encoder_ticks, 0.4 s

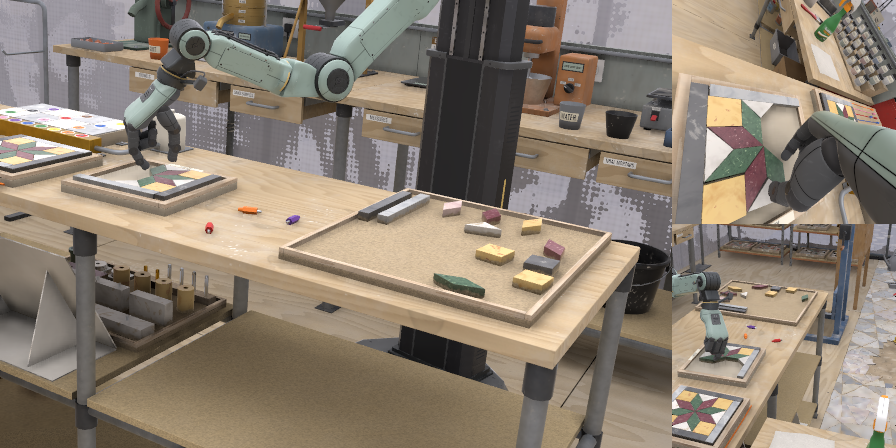R joints 16 40 70 -13 -90 6, 720 -215 59, -32 -3 -95, 85 -46 -27, 23, tips 19 27 148, 20 85 150, 8 53 86, -13 49 77. Torso joints 664. Base. Camera 1836 1290 535, -71 -63 -31, -68 73 8
2228,2502,2846,1905,1020,2114,23,19,27,148,20,85,150,8,53,86,-13,49,77,664,0,0,2048

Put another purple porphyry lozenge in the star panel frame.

2228,2509,2862,1905,998,2109,23,19,27,148,19,85,150,8,52,90,-13,49,79,664,0,0,2048
